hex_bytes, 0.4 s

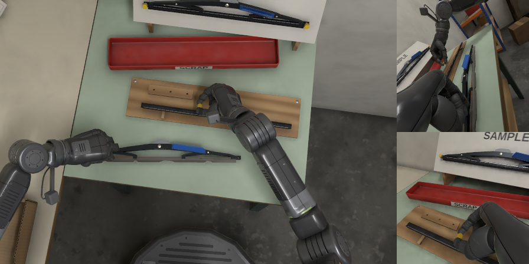R 12 1216 366, -58 81 2, 5 1 100, 0, tips 16 35 124, 16 56 125, 7 45 63, -10 43 55, -22 42 50. L -218 1230 233, 27 96 7, -92 28 -27, 0, tips 21 -44 80, 17 -48 125, 6 -43 74, -10 -41 66, -23 -38 60. Base. Camera 1272, 0 97 24, 100 0 0

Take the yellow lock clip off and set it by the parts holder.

9129E49697B08268B7FFF800800800800800800800800800800800800800800800713BCD6F08258879EBFFF800800800800800800800800800800800800800800800800800800
